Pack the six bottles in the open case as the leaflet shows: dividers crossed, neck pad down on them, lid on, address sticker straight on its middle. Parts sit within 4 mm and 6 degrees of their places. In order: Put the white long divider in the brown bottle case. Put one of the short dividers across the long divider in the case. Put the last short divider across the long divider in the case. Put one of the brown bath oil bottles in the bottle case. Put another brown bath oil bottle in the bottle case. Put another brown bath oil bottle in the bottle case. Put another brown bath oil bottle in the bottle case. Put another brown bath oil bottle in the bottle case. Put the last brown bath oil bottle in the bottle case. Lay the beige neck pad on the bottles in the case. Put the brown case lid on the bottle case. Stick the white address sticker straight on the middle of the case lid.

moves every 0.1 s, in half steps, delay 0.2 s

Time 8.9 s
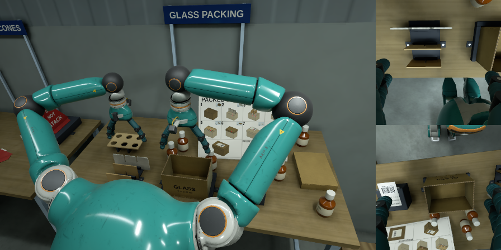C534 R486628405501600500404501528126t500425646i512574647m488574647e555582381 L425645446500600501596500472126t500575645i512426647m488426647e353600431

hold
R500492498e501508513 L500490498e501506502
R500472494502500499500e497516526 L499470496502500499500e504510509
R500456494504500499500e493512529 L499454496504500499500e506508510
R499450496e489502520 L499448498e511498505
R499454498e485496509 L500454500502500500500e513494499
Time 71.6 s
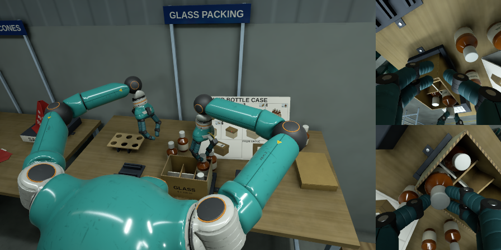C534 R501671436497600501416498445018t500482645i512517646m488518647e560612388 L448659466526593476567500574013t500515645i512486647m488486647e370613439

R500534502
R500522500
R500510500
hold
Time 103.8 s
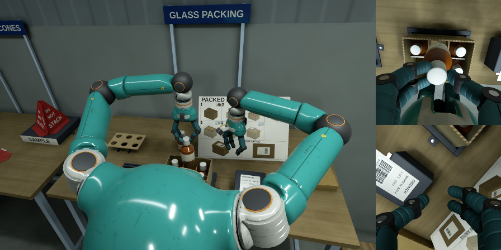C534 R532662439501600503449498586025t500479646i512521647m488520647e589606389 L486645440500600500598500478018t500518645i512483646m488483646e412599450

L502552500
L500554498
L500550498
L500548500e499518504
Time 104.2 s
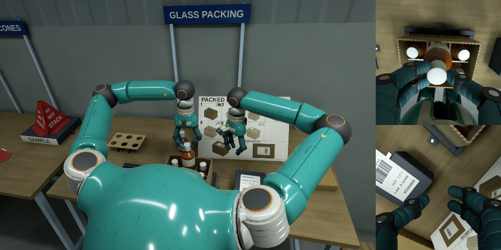C534 R532663439501600503449498586025t500479646i512521647m488520647e589606389 L486656440498600499598501478018t500518645i512483646m488483646e413605451

L500558500
L500566500
L500560498
L498548500
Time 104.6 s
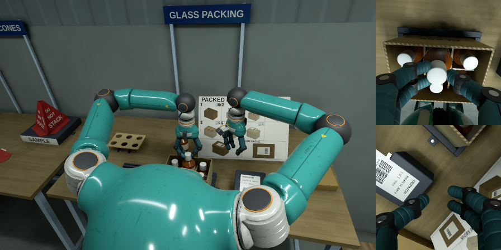C534 R532662439501600503449498586025t500479646i512521647m488520647e589606389 L486669440498600499598501478018t500518645i512483646m488483646e413611452

L498534500
L499522498
L500510498
L502502500
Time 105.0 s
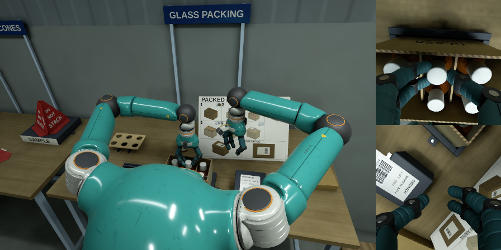C534 R532662439501600503449498586025t500479646i512521647m488520647e589606389 L486677440498600499598501478018t500518645i512483646m488483646e413616453

hold
L500502500
Lt500484493i500514495m500514495
Lt500494498i500505499m500505499
Lt500501500i500499500m500499500
Lt500502500i500498500m500498500
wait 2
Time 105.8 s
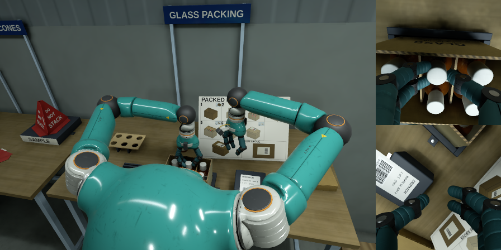C534 R532663439501600503449498586025t500479646i512521647m488520647e589606389 L486677440498600499598501478021t500519645i512481647m488481647e413616453

L500498500
L500476500
L501452504500504500500t500504500i500496500m500495500
L497444520500518500500t500507500i500493500m500493500
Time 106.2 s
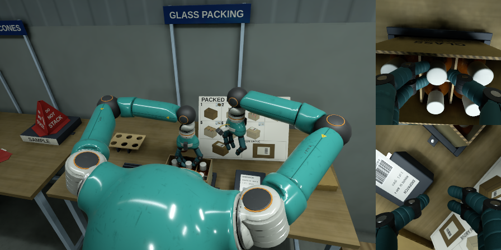C534 R532663439501600503449498586025t500479646i512521647m488520647e589606389 L486677439498600499598501479023t500521645i512480646m488480647e413616453

L493450537500532500500
L488468563500548498500
L485484585500560498500
L482496596500564500500
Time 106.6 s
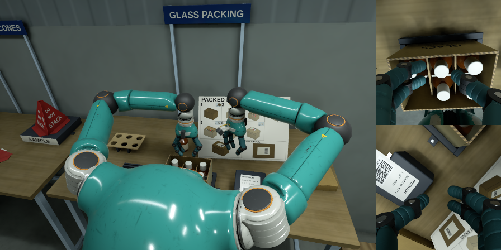C534 R532662439501600503449498586025t500479646i512521647m488520647e589606389 L485666445499600499592501461035t500527645i512474647m488474647e412611452

L482498596500564498500
L482500596500564498500
L481502598502564499500
L484502597502558499500
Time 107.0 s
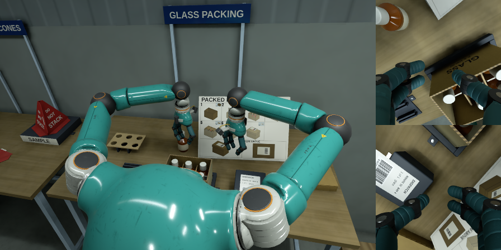C534 R532662439501600503449498586025t500479646i512521647m488520647e589606389 L481664466500600499564500423037t500527645i512473647m488473647e408612452

L485500593502550500500
L486502581502540500500
L489504561502530499500
L493508537502518499500
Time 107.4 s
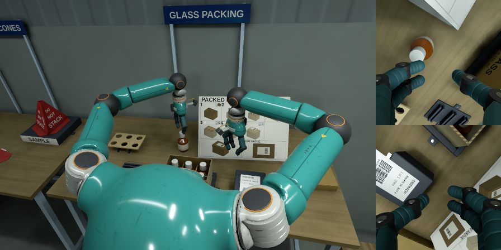C534 R532662439501600503449498586025t500479646i512521647m488520647e589606389 L478665489500600499525500403037t500527645i512473647m488473647e413614453

L498512518500508500500
L499510506
hold
L500500500502500500500
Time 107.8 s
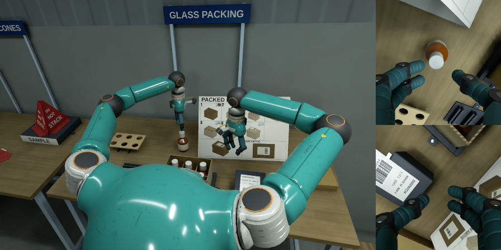C534 R532662439501600503449498586025t500479646i512521647m488520647e589606389 L477667495500600499517499401037t500527645i512473647m488473647e415615453

hold
L500502500t500498501i500503500m500503500
L502518500t500497499i500503499m500504499
L504536501t500498500i500502500m500502500
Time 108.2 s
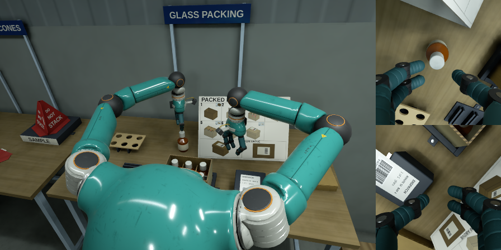C534 R532662439501600503449498586025t500479646i512521647m488520647e589606389 L477667495500600500517500401036t500527645i512474647m488474647e414615453

L504542501t500495499i500504499m500504499
L502538500t500501500i500499500m500499500
L502528499t500497499i500503499m500503499
L500522498t500498501i500503501m500503501
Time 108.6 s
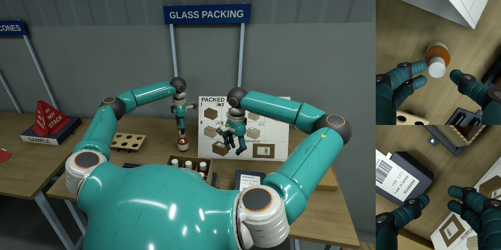C534 R532663439501600503449498586025t500479646i512521647m488520647e589606389 L477674495500600500517500401030t500524645i512477646m488477646e415618453

L500512500t500497501
Lt500497501i500503501m500499501
Lt500496500i500505500m500498500
Lt500495500i500505500
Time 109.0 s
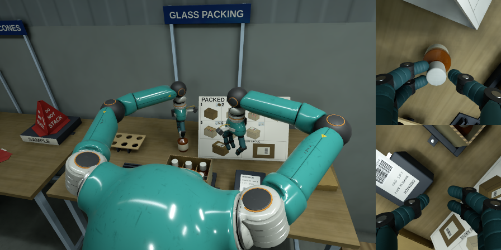C534 R532662439501600503449498586025t500479646i512521647m488520647e589606389 L477678495500600500517500401025t500521645i512480647m488478647e415621453

Lt500495500i500502500
Lt500497499i500503499m500504499
Lt500492497i500509497m500509498
Lt500486494i500514495m500514496
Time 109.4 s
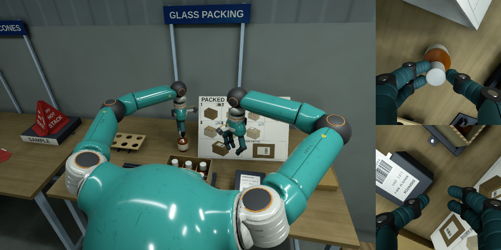C534 R532662439501600503449498586025t500479646i512521647m488520647e589606389 L477678495500600500517500401022t500518646i512481647m488477647e415621453

Lt500485493i500514495
L500496500t500484493i500514495m500513496
L499476496
L500450492
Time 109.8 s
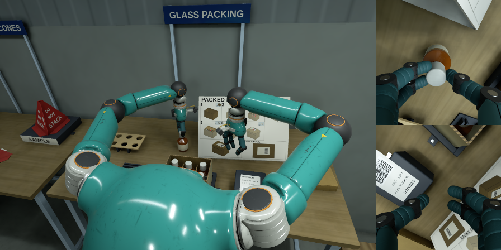C534 R532662439501600503449498586025t500479646i512521647m488520647e589606389 L477678495500600500517500401018t500517645i512483647m488479646e415621453

L498430475500506500500t500482492i500515494m500515495
L495420453500514500500t500480491i500517493m500517494
L492416436500528500500t500478489i500518492m500518493
L489418421498542500500i500518493
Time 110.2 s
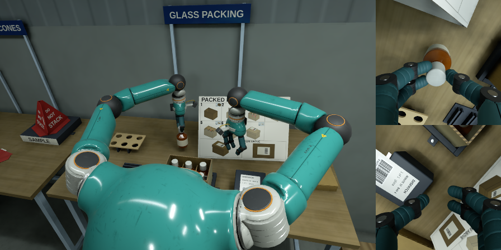C534 R532662439501600503449498586025t500479646i512521647m488520647e589606389 L477664489500600501512501401018t500517645i512484646m488480646e411614452

L487428412498552500500e462460488
L488436408498558500500e466464487
L487446404498562501500e470472488
L486456400498562500500
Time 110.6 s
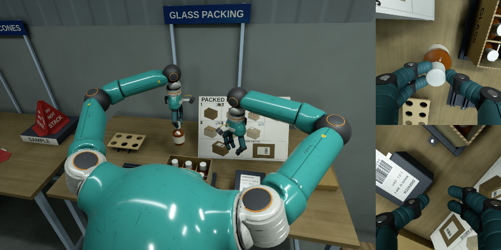C534 R532662439501600503449498586025t500479646i512521647m488520647e589606389 L474648470500600501474501403017t500516645i512484646m488480646e403605450

L485472395498562500500
L484482393498560500500
L485494395498552501500
L487504404498542501500
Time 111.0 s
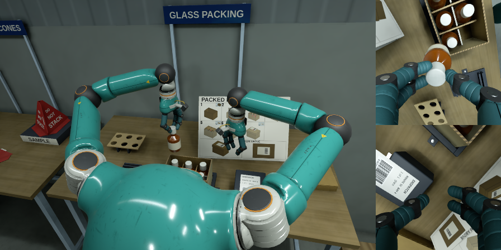C534 R532662439501600503449498586025t500479646i512521647m488520647e589606389 L470641447501600501433501425017t500516645i512484646m488480646e397602448

L491510423498530500500e497496497
L492512442498522500500
L495514464498512501500
L500518484496506499500
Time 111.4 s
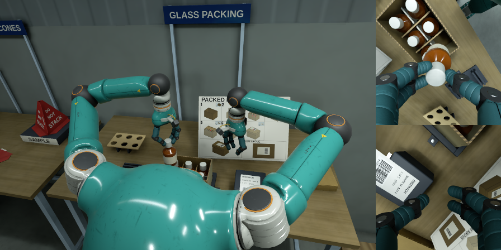C534 R532662439501600503449498586025t500479646i512521647m488520647e589606388 L467643430500600501417501444017t500516645i512484646m488480646e396601447

L501510496498502500500
L500502500
hold
hold
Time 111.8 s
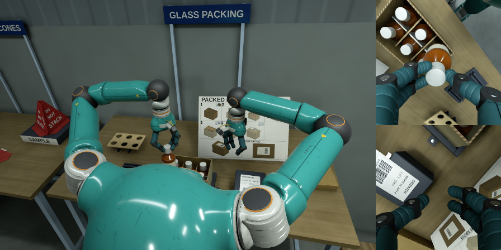C534 R532663439501600503449498586025t500479646i512521647m488520647e589606389 L467645428500600500415500447017t500516645i512484646m488480646e396602448

L501518496500500498500
L501538494503500497500
L501550496
L500554498
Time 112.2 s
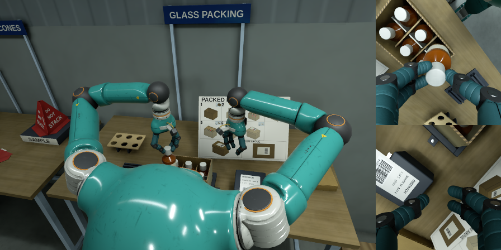C534 R532662439501600503449498586025t500479646i512521647m488520647e589606389 L467648427501600501415501447017t500516645i512484646m488480646e396603448

L500550500
L500546500
L500556498e499526504
L499568498
